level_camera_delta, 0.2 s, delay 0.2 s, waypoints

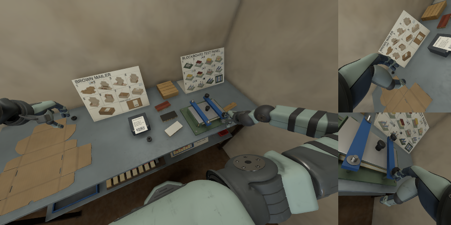R 354 588 379, 0 100 0, 21 0 98, 59, tips 12 1 104, 17 72 106, 3 75 105, -8 34 55. L -392 347 230, 0 100 1, 23 1 -97, 36, tips 12 -15 104, 20 -63 105, 6 -63 105, -8 -34 55. Base. Head -23 53. Camera 696, 0 79 61, 100 0 0

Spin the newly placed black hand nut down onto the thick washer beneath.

R480501527500499501506t500500500i502505500m504506500r500500500 L497501501500500500499t500500500i499500500m500500500r500500500 B500500501 E503500
